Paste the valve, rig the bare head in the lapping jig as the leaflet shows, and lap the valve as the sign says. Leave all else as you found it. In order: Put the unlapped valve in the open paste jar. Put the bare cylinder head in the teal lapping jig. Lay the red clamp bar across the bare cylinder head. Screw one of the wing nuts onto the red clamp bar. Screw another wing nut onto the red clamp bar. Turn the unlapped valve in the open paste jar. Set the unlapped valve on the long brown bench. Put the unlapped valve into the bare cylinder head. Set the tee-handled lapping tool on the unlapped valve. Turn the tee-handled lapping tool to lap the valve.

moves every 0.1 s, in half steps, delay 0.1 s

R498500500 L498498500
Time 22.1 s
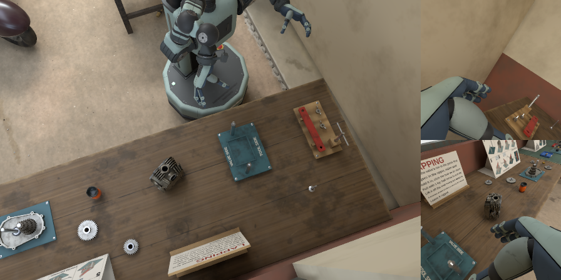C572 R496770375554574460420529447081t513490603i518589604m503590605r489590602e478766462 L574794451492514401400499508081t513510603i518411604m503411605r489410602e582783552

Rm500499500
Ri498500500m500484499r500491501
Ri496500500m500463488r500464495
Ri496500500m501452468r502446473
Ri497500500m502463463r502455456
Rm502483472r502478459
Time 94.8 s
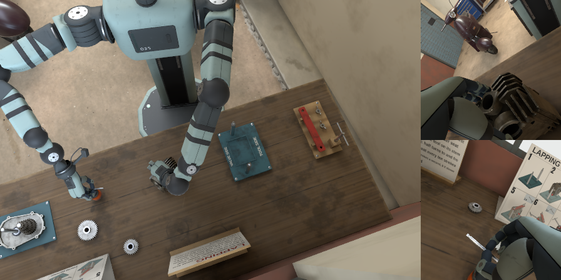C572 R391803303537593504510500401000t515531590i516544591m506536557r492535551e334730379 L451811318500600500575500434081t513510603i518411604m503410605r489410602e496730359

L503514503
hold
hold
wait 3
L503496505
hold
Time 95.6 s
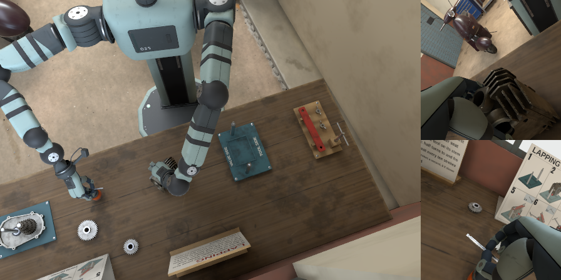C572 R391803303537593504510500401000t515531590i516544591m506536557r492535551e334730379 L451813318500600500575500434081t513510603i518411604m503410605r489410602e496733359

L503496505
hold
L503498503
Rt499502500i500498499 Lt500499500i500501500m500501500r500501500
Lt500496501i500504501m500505500r500505500
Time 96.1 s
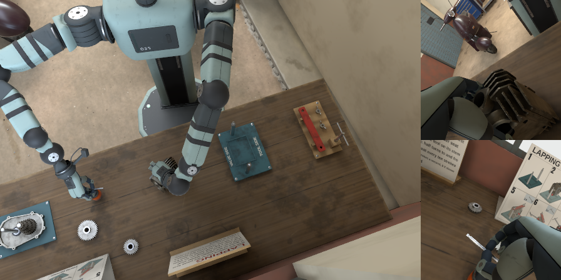C572 R391803303537593504510500401000t515531590i516544591m506536557r492535551e334730379 L452813319500600500575500434081t513510603i518411604m503411605r489410602e496733359

Li500505501
Lt500494501i500507501m500505500r500505500
Lt500493500i500506500m500505500r500505500
Lt500494500i500505500m500505500r500505500
Lt500495500i500504500m500505500r500505500
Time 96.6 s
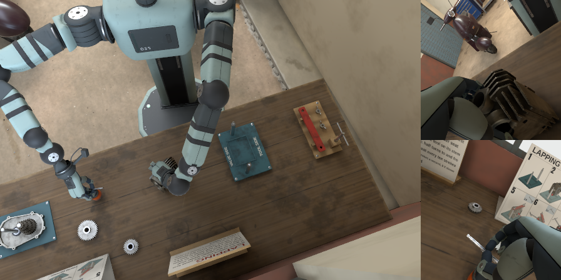C572 R391803303537593504510500401000t514531591i516544591m506536557r492535551e334730379 L452813319500600500575500434071t513502605i518420605m503418605r490417602e496733359

Lt500494500i500505500m500505500r500505500
Lt500499500i500505500m500505500r500505500
Li500499500m500505500r500505500
Lt500482500i500507500r500502500
Lt502462495i500518499m500509499r500504500
Lt504447486i499528496m500513498r500507500
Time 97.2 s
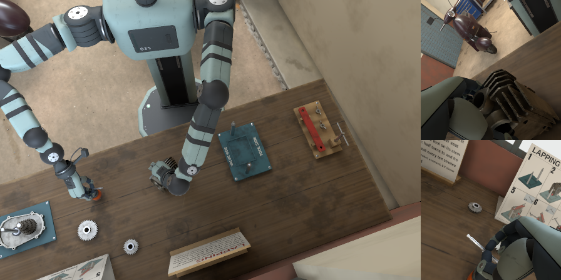C572 R391803303537593503510500401000t514531591i516544591m506536557r492535551e334730379 L451813319500600500575500434065t513501604i518424605m504423605r490423602e496733359

Li499524497m500514498
Lt504448484i499524496m500517497r500508500
L501488504i500523497m500517498
L501476504t504449484r501508500
L501462504
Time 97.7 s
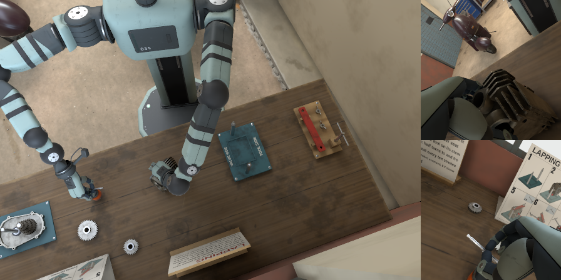C572 R391803303537593504510500401000t514531591i516544591m506536557r492535551e334730379 L452813319501600499575499434059t513498605i517430604m504424605r489423602e496732359

L501454506
L501454506t503458486i500526496r501511500
L501458504
L501466504
hold
